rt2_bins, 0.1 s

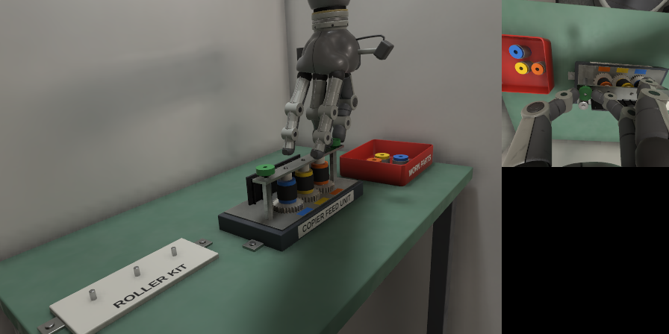R 641 -177 121, 0 0 -100, -23 97 0, 20, tips 0 -23 176, 30 102 174, 0 21 178, -30 95 177. Camera 180 319 276, 79 -54 -30, -58 -81 -9

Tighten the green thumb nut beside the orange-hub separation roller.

0 128 128 128 128 128 133 218 128 126 128 128 128 128 128 130 128 128 128 128
